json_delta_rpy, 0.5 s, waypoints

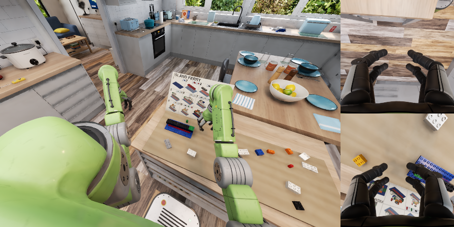R 555 28 115, 1 1 -100, -55 83 0, 40, tips 19 -28 147, 18 28 146, -18 28 147, -18 -28 147. L 405 529 146, 0 0 -100, -100 -4 0, 43, tips 18 30 146, 18 -29 146, -18 -30 146, -18 30 147. Base. Camera 103 39 680, 59 31 -75, 46 -89 0

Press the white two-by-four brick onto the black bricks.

{"right": {"position": {"x": -3.8, "y": -108.6, "z": 0.0}, "rotation": {"roll": -0.3, "pitch": 0.1, "yaw": 38.3}, "grip": 0.35, "thumb": {"thumb_x": 0.0, "thumb_y": -1.3, "thumb_z": 0.0}, "index": {"index_x": 0.0, "index_y": 1.8, "index_z": -0.1}, "middle": {"middle_x": 0.0, "middle_y": 2.6, "middle_z": -0.1}, "ring": {"ring_x": 0.0, "ring_y": -1.8, "ring_z": -0.1}}, "left": {"position": {"x": 0.2, "y": 0.1, "z": -0.2}, "rotation": {"roll": 0.1, "pitch": 0.0, "yaw": 0.0}, "grip": 0.35, "thumb": {"thumb_x": 0.0, "thumb_y": 0.1, "thumb_z": 0.0}, "index": {"index_x": 0.0, "index_y": -0.3, "index_z": -0.1}, "middle": {"middle_x": 0.0, "middle_y": 0.7, "middle_z": -0.1}, "ring": {"ring_x": 0.0, "ring_y": 0.5, "ring_z": -0.1}}, "base": {"forward": 0.0, "left": 0.1, "turn_left": 0.0}}
